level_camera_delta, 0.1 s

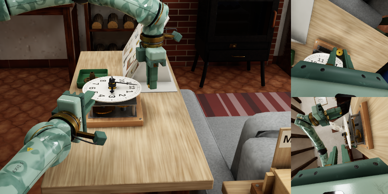R -139 395 760, 26 -1 96, -1 100 1, 14. L 24 419 913, 1 100 1, 29 0 -96, 19. Base. Camera 1304, 1 46 89, 100 -1 0

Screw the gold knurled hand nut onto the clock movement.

R500500500 L479475501500477500481 B500500500
